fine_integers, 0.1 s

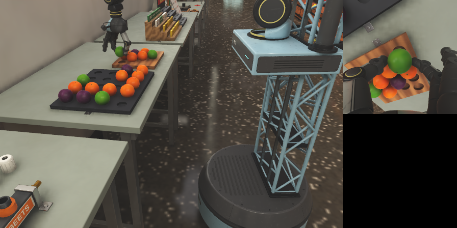R 732 -329 905, 0 0 -100, 77 -64 0, 51, tips 0 -39 175, 30 99 175, 0 35 178, -30 96 176. Camera 448 1068 1318, 1 -86 -51, -100 0 -2
73155,-32908,90540,28419,13327,-1,5080,0,-3873,17548,3034,9898,17509,0,3537,17786,-3034,9594,17606

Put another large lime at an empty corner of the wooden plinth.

73076,-32963,89823,28416,13318,3,3606,0,-3116,17391,3034,9879,17520,0,2318,17515,-3034,9626,17598
